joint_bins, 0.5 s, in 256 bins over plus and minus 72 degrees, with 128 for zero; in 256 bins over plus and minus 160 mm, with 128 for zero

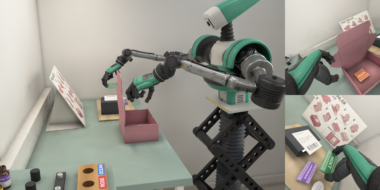R joints 47 67 -31 84 77 -64 -10, 563 -442 993, 2 -1 -100, 97 26 1, 70, tips 15 4 124, 24 89 125, 6 89 125, -10 42 56, -22 42 51. L joints 50 73 -36 119 77 -56 38, 501 212 1074, 8 -38 -92, -98 16 -15, 44, tips 14 -18 124, 24 -76 125, 6 -76 125, -10 -40 67, -21 -39 60. Torso joints 286. Base. Camera 685 1295 1377, -17 -95 -25, -98 18 -1

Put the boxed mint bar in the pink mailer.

116 135 130 161 137 130 127 147 128 128 128 128 128 128 128 128 128 128 128 128 128 128 128 128 128 128 128 128 128 128 117 128 128 128 128 128 128 128 128 128 128 128 128 128 128 128 128 128 128 128
